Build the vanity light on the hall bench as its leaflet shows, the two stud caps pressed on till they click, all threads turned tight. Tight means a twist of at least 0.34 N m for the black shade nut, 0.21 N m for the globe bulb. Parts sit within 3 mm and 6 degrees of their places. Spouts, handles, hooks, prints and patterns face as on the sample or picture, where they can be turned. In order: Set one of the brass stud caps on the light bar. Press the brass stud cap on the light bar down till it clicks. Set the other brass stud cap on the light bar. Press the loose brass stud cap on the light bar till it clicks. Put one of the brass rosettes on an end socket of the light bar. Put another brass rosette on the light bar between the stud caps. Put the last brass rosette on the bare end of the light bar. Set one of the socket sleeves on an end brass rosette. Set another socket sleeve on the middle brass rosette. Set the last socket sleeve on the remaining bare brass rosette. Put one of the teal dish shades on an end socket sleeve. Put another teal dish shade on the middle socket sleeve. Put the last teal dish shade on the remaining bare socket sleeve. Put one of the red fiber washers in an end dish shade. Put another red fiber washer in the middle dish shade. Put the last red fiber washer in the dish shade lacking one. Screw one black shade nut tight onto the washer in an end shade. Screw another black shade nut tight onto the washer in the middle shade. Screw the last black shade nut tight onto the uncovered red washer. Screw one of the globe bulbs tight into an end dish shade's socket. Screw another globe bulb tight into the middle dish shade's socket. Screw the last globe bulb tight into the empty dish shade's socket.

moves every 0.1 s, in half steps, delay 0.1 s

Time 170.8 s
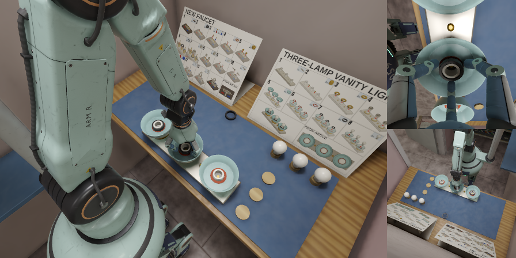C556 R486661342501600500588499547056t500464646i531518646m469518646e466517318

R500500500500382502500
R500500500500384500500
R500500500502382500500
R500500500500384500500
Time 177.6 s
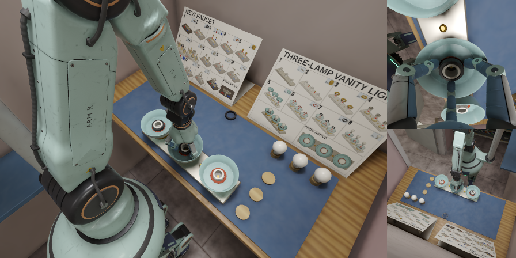C556 R486662342500600500596499528056t500464646i531518646m469518646e466518318

R500500500500382502500
R500500500500380500500
R500500500500380500500
R500500500500382500500
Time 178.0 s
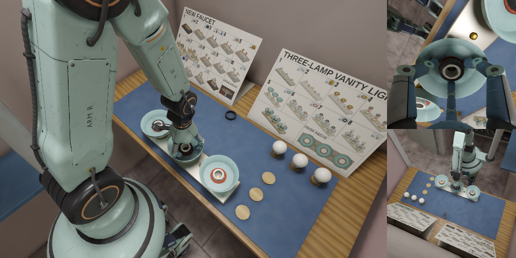C556 R486662341500600500539500592056t500464646i531518646m469518646e466518318

R500500500500382500500
R500500500500384500500
R500500500500380502500
R500500500500382502500
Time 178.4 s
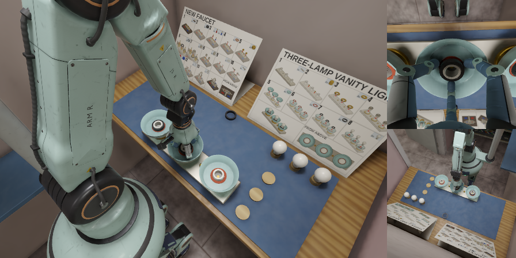C556 R486662341500600500454500589056t500464646i531518646m469518646e466518318

R500500500502382500500
R500500500502380500500
R500500500500382500500
R500500500500384500500
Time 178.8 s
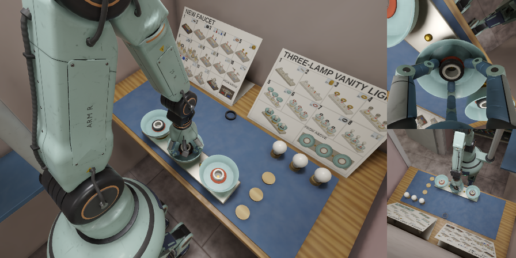C556 R486662342500600500402500520056t500464646i531518646m469518646e467518318

R500500500500382500500
R500500500500388500500
R500500500500430500500
R500500500500474500500
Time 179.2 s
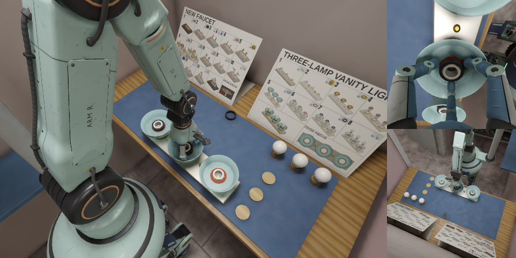C556 R486662342500600500414500450056t500464646i531518646m469518646e466518318

hold
hold
R500500500500504500500t500504500i497499500m504498500
R500500500500508500500
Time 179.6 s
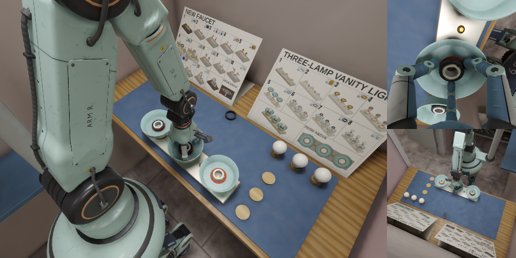C556 R486662342500600500414500449055t500465646i531518646m469517646e466518318

R500500500500512500500m504498500
R500500500500520500500t500504500i497498500m504498500
R500500500500556500500i497498501m504498500
R500500500500594500500t500501501i497498501m499500500
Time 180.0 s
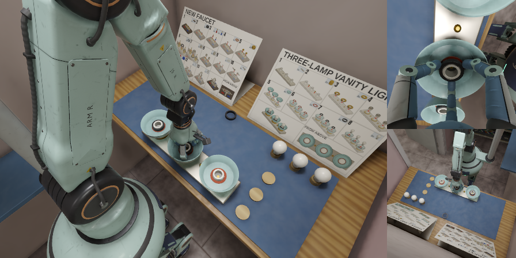C556 R486662342500600500405500469047t500469646i528516646m473516647e466518318

R500500500500612500500i499500500m500499499
R500500500500614500500t500511497i487493495m514491495
R500502500500614500500t500521491i475487488m526484487
R500502500498614500500t500524489i471485484m530482484
